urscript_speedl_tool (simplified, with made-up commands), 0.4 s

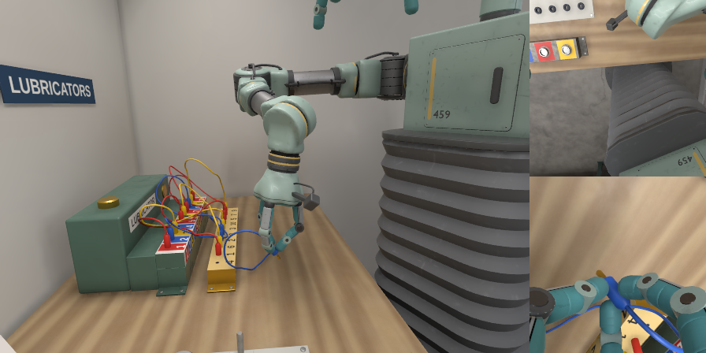R 4 267 550, -17 99 -2, -98 -17 -7, 11, tips 0 -17 146, 13 2 145, -11 -1 143. L 135 -134 491, 0 100 0, -48 0 88, 142, tips 0 82 147, 71 -41 147, -71 -41 147. Base. Camera 384, -1 23 97, 100 3 0

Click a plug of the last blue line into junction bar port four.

right: speedl(in_tool([-0.111, 0.156, 0.042, -0.81, 0.01, 0.01]), a=5)
right: rq_move(255)
right: set_thumb([0.000, 0.000, 0.000])
right: set_index([0.000, 0.000, 0.000])
right: set_middle([0.000, 0.000, 0.000])
left: speedl(in_tool([0.000, 0.001, 0.000, 0.00, 0.00, 0.00]), a=5)
left: rq_move(0)
left: set_thumb([0.000, 0.000, 0.000])
left: set_index([0.000, 0.000, 0.000])
left: set_middle([0.000, 0.000, 0.000])
set_base([0.000, 0.000, 0.000])
